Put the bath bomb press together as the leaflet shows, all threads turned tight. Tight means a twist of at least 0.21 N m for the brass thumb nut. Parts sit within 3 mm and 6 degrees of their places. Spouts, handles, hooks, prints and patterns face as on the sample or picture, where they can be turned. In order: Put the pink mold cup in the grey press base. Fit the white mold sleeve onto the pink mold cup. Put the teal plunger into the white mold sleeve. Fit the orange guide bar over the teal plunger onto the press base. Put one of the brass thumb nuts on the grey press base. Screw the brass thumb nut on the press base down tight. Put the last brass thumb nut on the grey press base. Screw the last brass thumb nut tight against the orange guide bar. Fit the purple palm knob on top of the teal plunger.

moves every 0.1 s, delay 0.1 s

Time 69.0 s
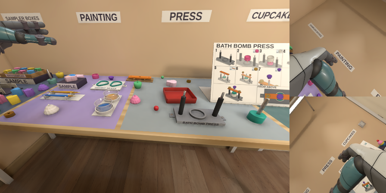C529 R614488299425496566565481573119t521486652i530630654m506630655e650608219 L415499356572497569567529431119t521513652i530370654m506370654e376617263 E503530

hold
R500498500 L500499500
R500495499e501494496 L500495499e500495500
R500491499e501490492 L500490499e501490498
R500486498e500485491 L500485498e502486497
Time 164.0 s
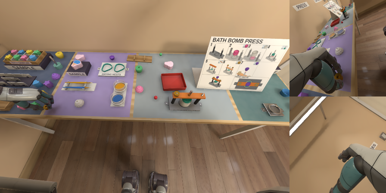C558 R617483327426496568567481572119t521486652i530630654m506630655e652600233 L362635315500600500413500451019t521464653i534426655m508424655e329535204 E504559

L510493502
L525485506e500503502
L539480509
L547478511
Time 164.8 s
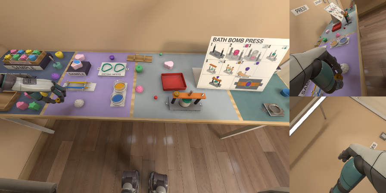C558 R617483327426496568567481572119t521486652i530630654m506630655e653599233 L390623321500600500413500451019t521464653i534426655m508424655e328534213 E504559

L554487509
L554488509501499500500
L555488509
L555489508500499499500
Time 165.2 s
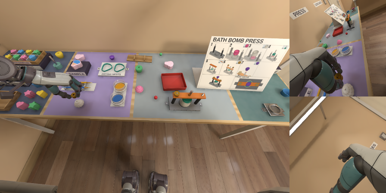C558 R617483327426496568567481572119t521486652i530630654m506630655e653599233 L413617326500600500413500450019t521464653i534426655m508424655e328535227 E504559

L555489507
L555490507500499499500e505504544
L556490506501499499500e508502547
L556490505501499499500e512501550
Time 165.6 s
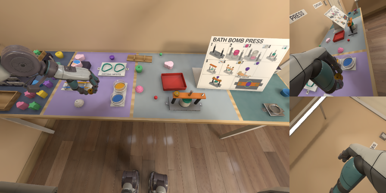C558 R617483327426496568567481572119t521486652i530630654m506630655e652600233 L436613330501600500414501449019t521464653i534426655m508424655e331537246 E504559

L556491504e514501552
L555490504500498500500
L556491502
L556491501501498499500
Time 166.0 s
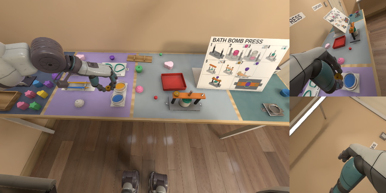C558 R617484327426496568567481572119t521486652i530630654m506630655e652600233 L460609332501600500415501447019t521464653i534426655m508424655e338538270 E504559

L556491500
L556491500500498499500e533501555
L556491499e537501555
L556491499501498500500e541500554
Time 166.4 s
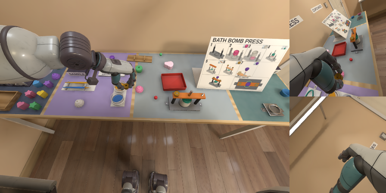C558 R617484327426496568567481572119t521486652i530630654m506630655e652600233 L483606332502600500417501445019t521464653i534426655m508424655e352539293 E504559

L556492497501498500500
L556491496501498499500
L556491494500498499500e551503545
L555491494500497500500e555500543
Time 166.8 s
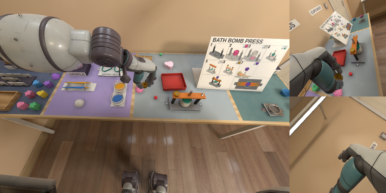C558 R617484327426496568567481572119t521486652i530630654m506630655e652600233 L507602331502600500418502443019t521464653i534426655m508424655e372540314 E504559

L555492494500497500500t501486496i498508497e558500540
L556493492501497500500e560503536
L556493492501497499500e562501532
L556493491501496499500e564499528
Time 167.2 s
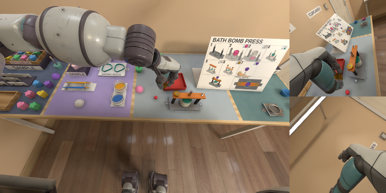C558 R617484327426496568567481572119t521486652i530630654m506630655e652600233 L531599329501600500421501439019t521464653i533427654m508424655e397540330 E504559

L555497490500496500500e565501524
L556497490500496500500e567501520
L556502492500495500500e568504515
L556506494500494500500e566507511
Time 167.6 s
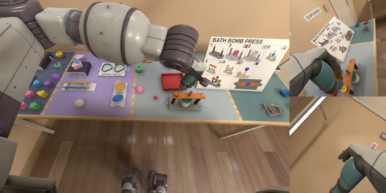C558 R617484327426496568567481572119t521486652i530630654m506630655e652600233 L554598325501600500425501434019t521464653i533427654m508424655e425541339 E504559

L552513499500494500500e560510506
L546522504500494500500e553515502
L532525507501496500500
L516522506501498500500
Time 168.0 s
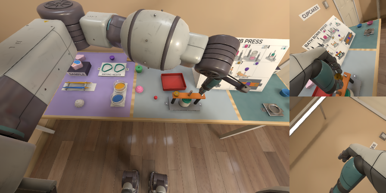C558 R617484327426496568567481572119t521486652i530630654m506630655e652600233 L575604325500600499431499428019t521464653i533427654m508424655e446546341 E504559

L503514504
L499506501
hold
hold
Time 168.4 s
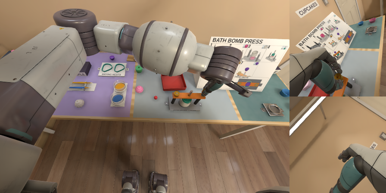C558 R617484327426496568567481572119t521486652i530630654m506630655e652600233 L578609327500600500431500427019t521464653i533427654m508424655e448549341 E504559

L499503501501500498500
L499506501502500497500
L498507501502500497500
L499505500
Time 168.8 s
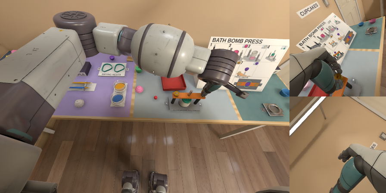C558 R617484327426496568567481572119t521486652i530630654m506630655e652600233 L577611327503600502431503427019t521464653i533427654m508424655e446551341 E504559

L500505500
L501505500
L500507500e501500500
L500507500
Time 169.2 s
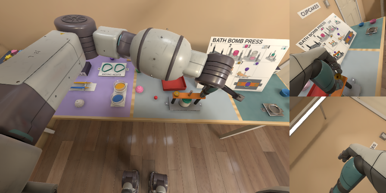C558 R617484327426496568567481572119t521486652i530630654m506630655e652600233 L577613327503600502432504427019t521464653i533427654m508424655e446552341 E504559

L500505500
hold
hold
hold
